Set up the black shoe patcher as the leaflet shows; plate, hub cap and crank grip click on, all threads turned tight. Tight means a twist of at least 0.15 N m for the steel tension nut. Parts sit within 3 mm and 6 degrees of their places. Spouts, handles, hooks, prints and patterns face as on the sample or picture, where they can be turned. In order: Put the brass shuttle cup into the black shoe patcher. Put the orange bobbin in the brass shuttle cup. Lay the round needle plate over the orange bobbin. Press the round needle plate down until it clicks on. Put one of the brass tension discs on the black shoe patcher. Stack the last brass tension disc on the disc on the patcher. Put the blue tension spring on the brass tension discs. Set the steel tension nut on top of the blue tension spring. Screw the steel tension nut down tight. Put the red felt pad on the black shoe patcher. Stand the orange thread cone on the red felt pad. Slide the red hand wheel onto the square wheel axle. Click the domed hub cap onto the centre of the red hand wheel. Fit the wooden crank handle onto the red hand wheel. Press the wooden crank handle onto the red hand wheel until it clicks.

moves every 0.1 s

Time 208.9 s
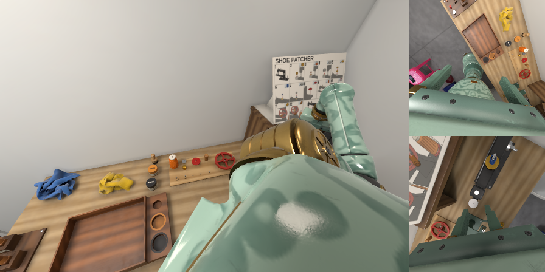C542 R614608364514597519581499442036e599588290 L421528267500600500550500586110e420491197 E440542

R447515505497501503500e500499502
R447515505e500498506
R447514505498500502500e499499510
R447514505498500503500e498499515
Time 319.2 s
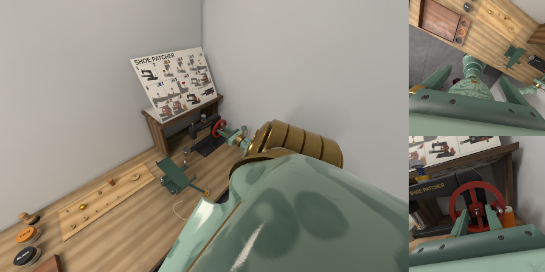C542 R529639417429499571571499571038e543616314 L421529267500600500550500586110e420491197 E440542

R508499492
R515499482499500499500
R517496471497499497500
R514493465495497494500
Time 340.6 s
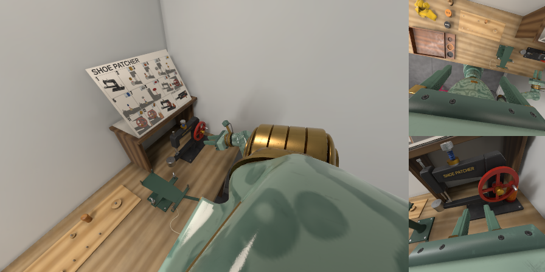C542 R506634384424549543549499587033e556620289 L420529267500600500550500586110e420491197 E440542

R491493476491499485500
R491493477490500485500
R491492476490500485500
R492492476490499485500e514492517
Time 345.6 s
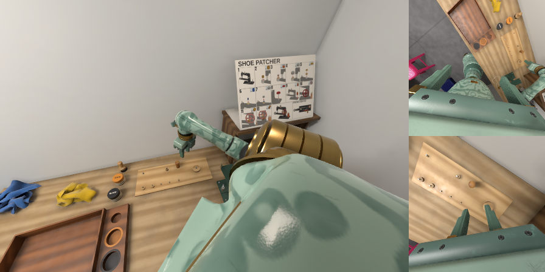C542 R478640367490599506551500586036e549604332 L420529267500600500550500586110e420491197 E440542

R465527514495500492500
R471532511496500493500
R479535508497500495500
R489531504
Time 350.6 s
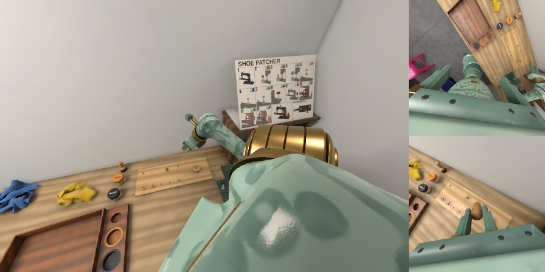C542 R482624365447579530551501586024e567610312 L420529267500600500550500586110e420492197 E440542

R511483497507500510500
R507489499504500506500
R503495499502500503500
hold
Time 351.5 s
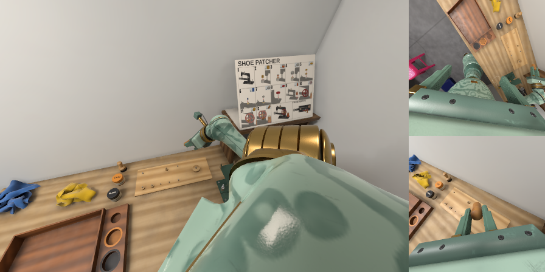C543 R486619364439571535550500586024e572611304 L421529267500600500550500586110e421491196 E440542

B464498471
B453498462
B445498457
B443498455
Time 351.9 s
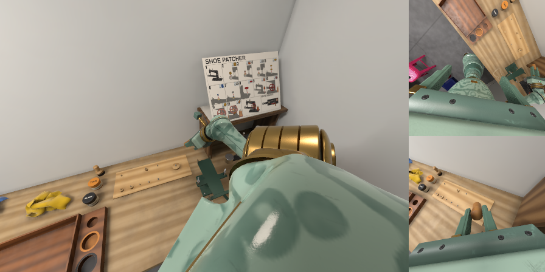C543 R485619364439571535550500586024e571611304 L421529267500600499550500586110e420491196 E440542

B447499457
B455499463
B465499472
B479499483
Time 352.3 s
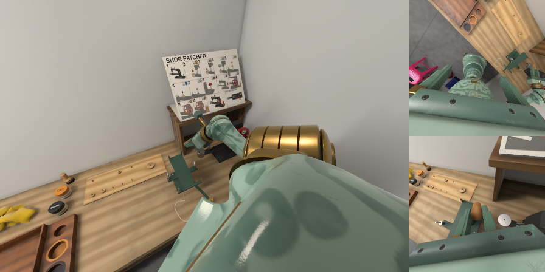C542 R485619364439571536550500586024e570611305 L420528267500600500550500586110e419491197 E440542

hold
hold
hold
hold
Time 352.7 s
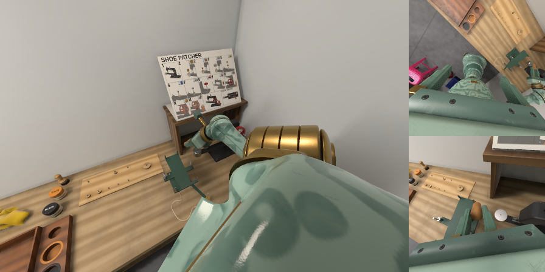C543 R486619364439571535550500586024e572611304 L420529267500600500550500586110e421491196 E440542

hold
hold
hold
R509502502500502503500
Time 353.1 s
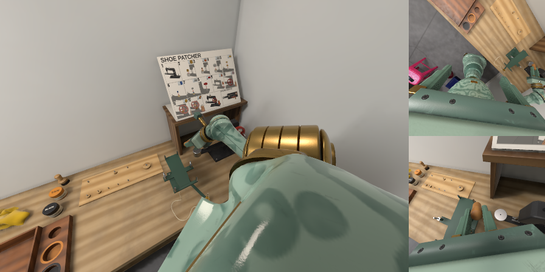C542 R485619364439571536550500586024e571611305 L420529267500600500550500586110e420491197 E440542

R521504504500505507500
R533506506500508511500
R540507508501511513500
R544508509501512514500e507500450
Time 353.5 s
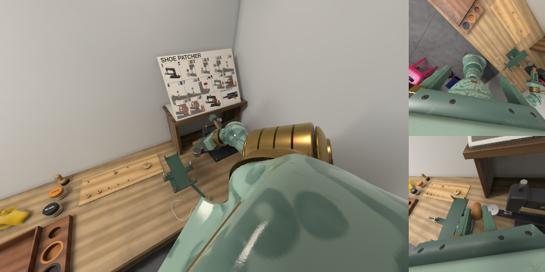C542 R498622367433561542559509580024e576611289 L420529267500600500550500586110e420491197 E440542

R545509509501511515500e504498456
R545509509501511515500e502497463
R545508509501512515500e500497469
R545508509500512514500e497498475
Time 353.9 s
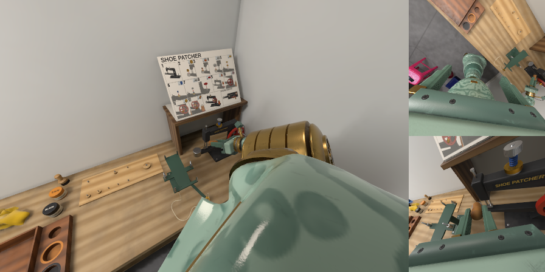C542 R518625371429545555568523570024e578610272 L420529267500600500550500586110e420491197 E440542

R545509509500511514500
R545509509501511515500
R545508509501512515500
R545508508500512515500
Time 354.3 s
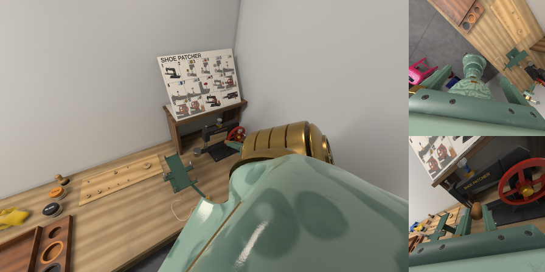C542 R538629375431528567572539558024e575610265 L420529267500600500550500586110e420491197 E440542

R545509508500511515500
R546509508500511514500
R546509509500511514500
R545509509501511515500
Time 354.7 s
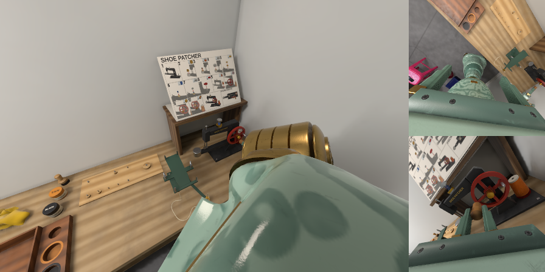C542 R558633379439514578570555546024e572612267 L420529267500600500550500586110e420491197 E440542

R544508510501511515500
R538508517500511514500
R528508525500510512500
R511505527500506507500
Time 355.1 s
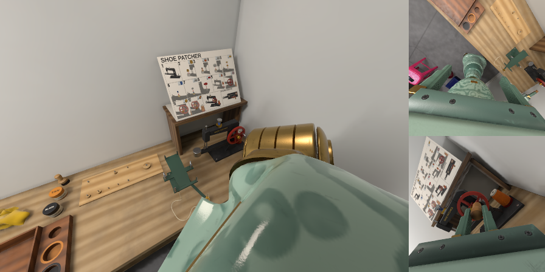C542 R575637386450500587563569536024e570615277 L420529267500600500550500586110e420491197 E440542

R497501523499502503500
R494499513
R498500504
hold
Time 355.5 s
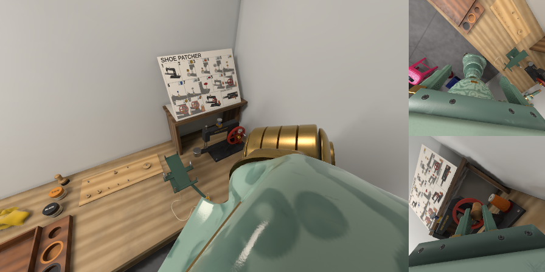C542 R574637393452500588562571534024e570615282 L420529267500600500550500586110e420491197 E440542

hold
hold
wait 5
R499500500
R496501500
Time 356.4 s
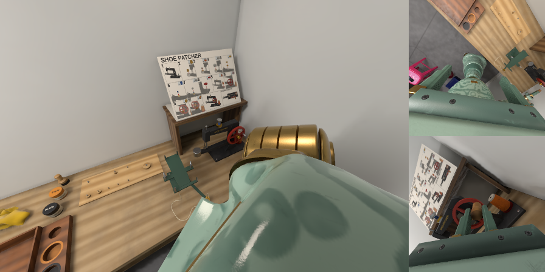C542 R574637393452500587562571534024e570615282 L420529267500600500550500586110e420491197 E440542

R495501501
R495501502
R495502502500499499500
R495502501
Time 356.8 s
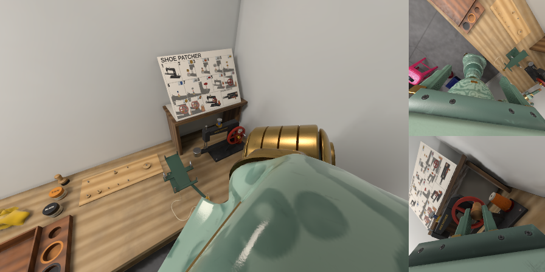C542 R572638393451500587562570535024e568616283 L420529267500600500550500586110e420491197 E440542

R495502501
R495501501
R495501501
R495502501
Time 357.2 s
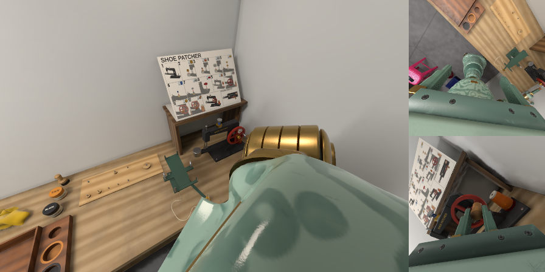C542 R569639394451500587562570535024e567616283 L420529267500600500550500586110e420491197 E440542

R495502502
R496501503500499500500
R497500503
R498500503
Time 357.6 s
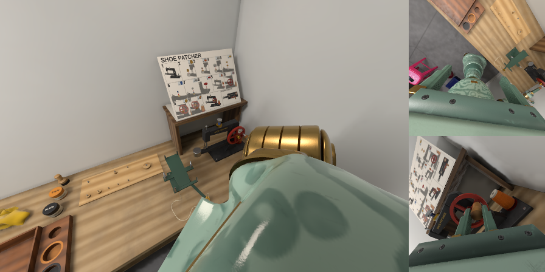C542 R567640395450500587562570535024e567617284 L420529267500600500550500586110e420491197 E440542

R499500502
R499500502
R498500502
R498499503
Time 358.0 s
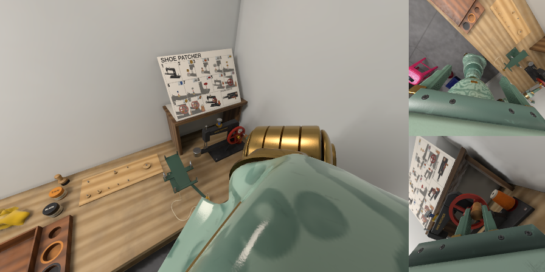C542 R567640396450500587562570535024e566617285 L420529267500600500550500586110e420491197 E440542

R497499504
R497500505
R497500505
R497500505
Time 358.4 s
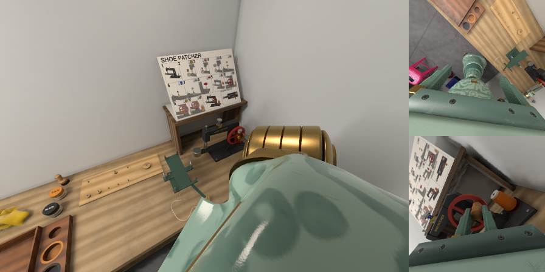C542 R566640398450500587562570535024e566617287 L420529267500600500550500586110e420491197 E440542

R498499504
R499499502
hold
hold
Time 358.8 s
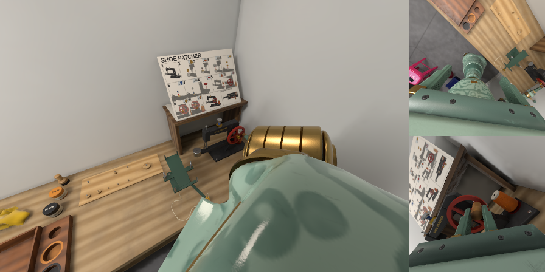C542 R565640399450500587562570535024e565617288 L420529267500600500550500586110e420491197 E440542

R500500500500500500512
hold
hold
hold
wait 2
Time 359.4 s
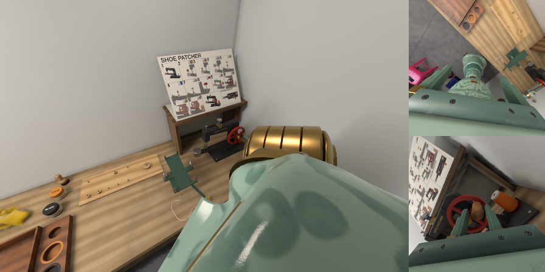C542 R565640400450500587562570535036e565617288 L420529267500600500550500586110e420491197 E440542

R506499489500500500540
R512499479500501500540
R516498474496502499540
R516496476491502499522
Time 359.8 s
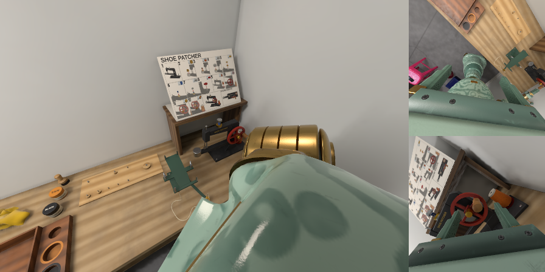C542 R570639391452505588563571530087e567616281 L420529267500600500550500586110e420491197 E440542

R511495487487503500500
R504494500485504500500
R500493506484505499500
R500493508483505499500
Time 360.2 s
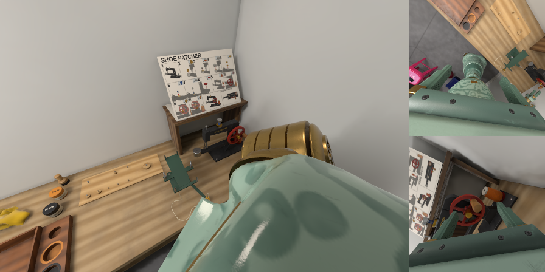C542 R572637390458527587565575508088e579609273 L420529267500600500550500586110e420491197 E440542

R500492508483505499500
R499492508483505499500
R498493507484505500500e549436528
R498494505485504500500e533445530
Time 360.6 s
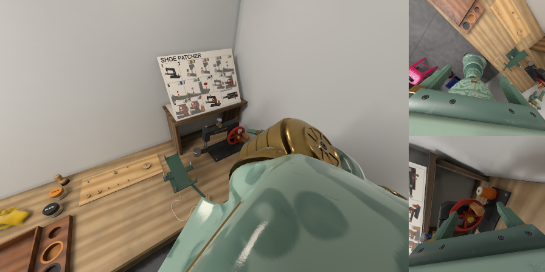C542 R571635394465549580566573484088e601585281 L420529267500600500550500586110e420491197 E440542

R497494505484504500500e515470522
R498493506483505500500e503491517
R500493506483505500500e500497516
R500493506483505500500e500495520
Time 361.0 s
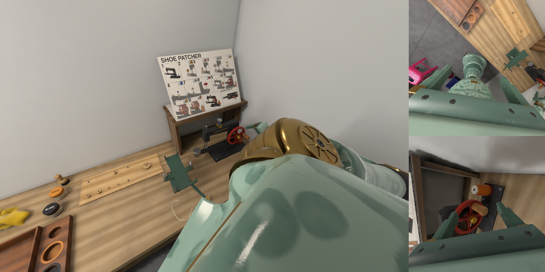C542 R571632396471568568565566462088e605577289 L420529267500600500550500586110e420491197 E440542

R499493506483506499500e500493523
R499493505483505499500e499491526
R499493505483505499500e497492527
R498493504483505499500e496490529
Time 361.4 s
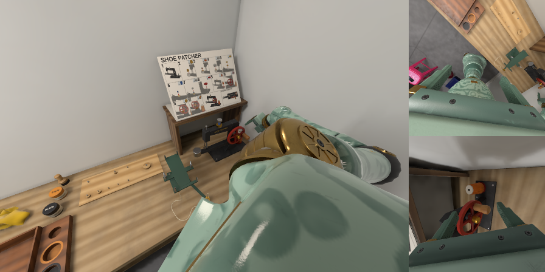C542 R571629398477584550562552441088e604574300 L420529267500600500550500586110e420491197 E440542

R498493504482505499500e495488530
R498492504482505499500e492490531
R498492504483505499500e490491531
R499491504483505499500e488492531
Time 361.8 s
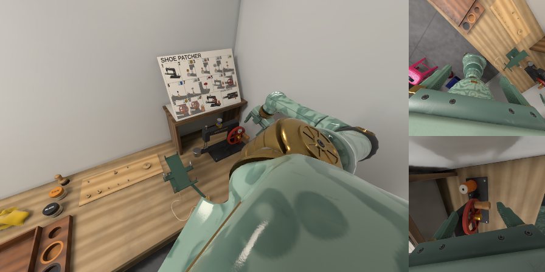C542 R570625400482594528557533425088e601569314 L420529267500600500550500586110e420491197 E440542

R498492504483504499500e486491531
R498493504483504499500e484490531
R497496504483505499500e481492532
R496500503483505499500e479492531
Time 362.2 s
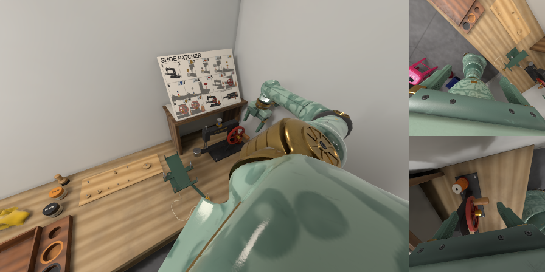C542 R569623402484599503551511415088e594565327 L420529267500600500550500586110e420491197 E440542

R494513503486504499500e478501524
R492527502491502500500e479509520
R493529501495501500500
R495522500
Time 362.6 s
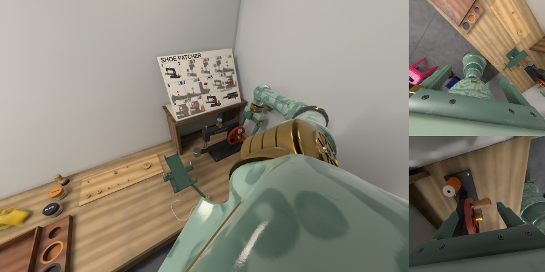C543 R566633403485598491549499413088e585567336 L420529267500600500550500586110e420491196 E440542

R498512499
hold
R500500500
hold
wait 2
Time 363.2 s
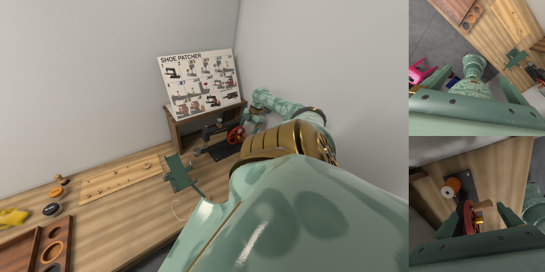C542 R566635403485598492549500413088e585568337 L420529267500600500550500586110e420491197 E440542

hold
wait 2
R499508498500500499497
R499515496500499499500
R499516496
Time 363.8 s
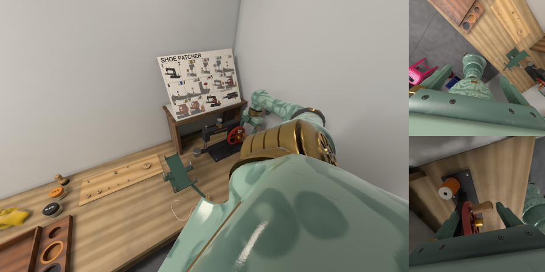C542 R565638402486599491549500413085e584569337 L420529267500600500550500586110e420491197 E440542

R500514497500499499500
R500508498
R500502499
hold
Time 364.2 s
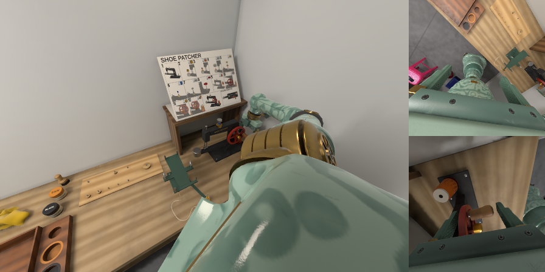C542 R565642401487599491550499413085e584571337 L420529267500600500550500586110e420491197 E440542

R500500500
hold
R500499500500500500460
R500499500500500500460
R500499500500500500460
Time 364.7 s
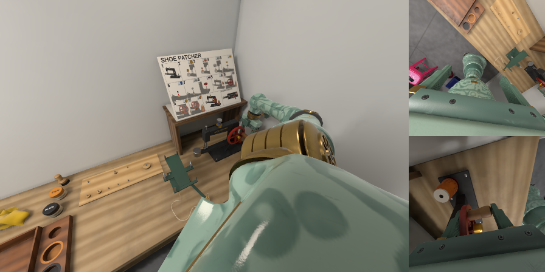C542 R565642402487599491550499413062e584571337 L420529267500600500550500586110e420491197 E440542

R500500499500500500460
R500500499500499500460
R500500499500499500460
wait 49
R500500499500500500518
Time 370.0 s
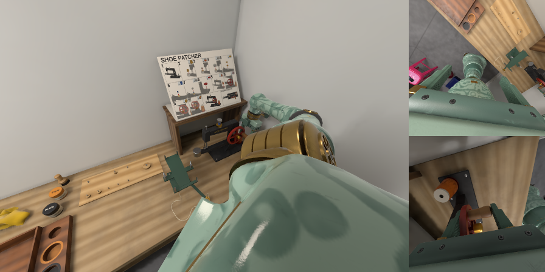C543 R565642402487599491550499413062e583571337 L420529267500600500550500586110e420491197 E440542

hold
hold
hold
hold
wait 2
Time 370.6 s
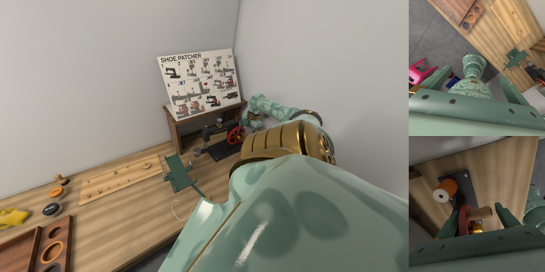C542 R565643402487599491550499413080e583571337 L420529267500600500550500586110e420491197 E440542

R502489501
R504478502
R507468503
R508462501
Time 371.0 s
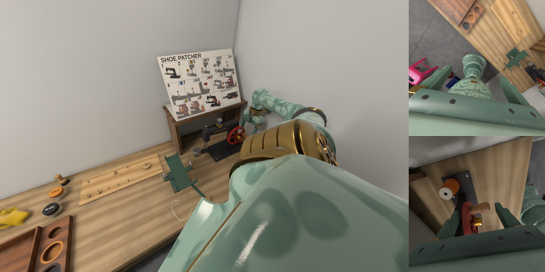C542 R567634403487599491550499413080e585567337 L420529267500600500550500586110e420491197 E440542

R509463489e514498487
R512467476e518512476
R514473470e518516471
R512480469e515514474
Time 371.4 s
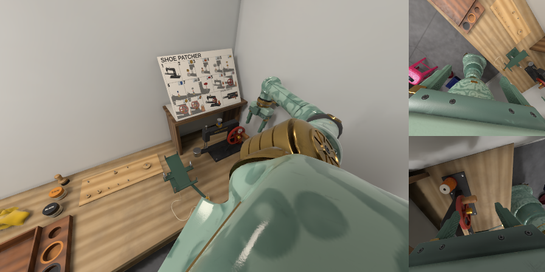C542 R571619395487599492550500413080e592570328 L420529267500600500550500586110e420491197 E440542

R509486475e512506480
R506491484e508501487
R503496491
hold
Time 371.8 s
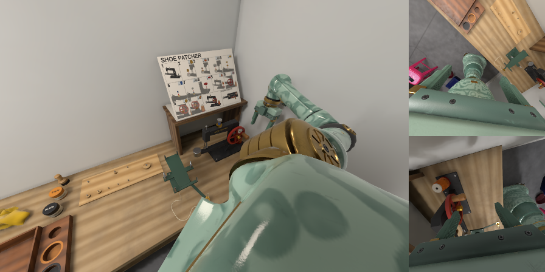C542 R574615387487599492550499413080e596572321 L420529267500600500550500586110e420491197 E440542

hold
hold
hold
hold
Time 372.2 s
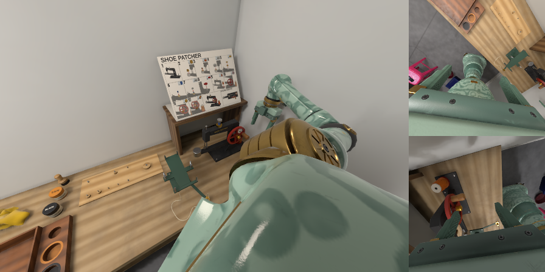C542 R574615387487599491550499413080e596572321 L420529267500600500550500586110e420491197 E440542

hold
hold
hold
hold
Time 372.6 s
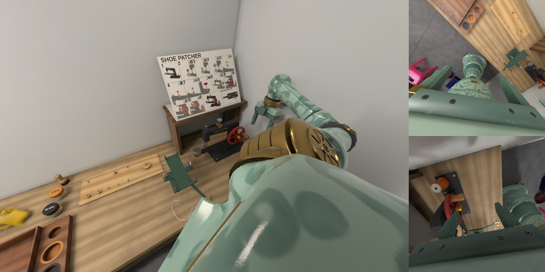C542 R574615387487599491550499413080e596572321 L420529267500600500550500586110e420491197 E440542

hold
hold
hold
hold
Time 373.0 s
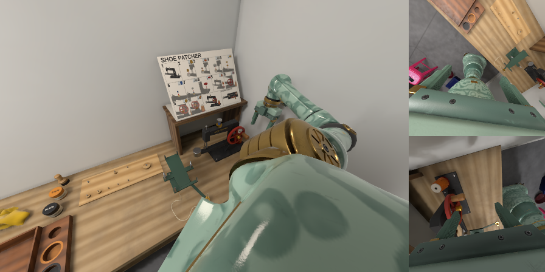C542 R574615387487599491550499413080e596572321 L420529267500600500550500586110e420491197 E440542

done
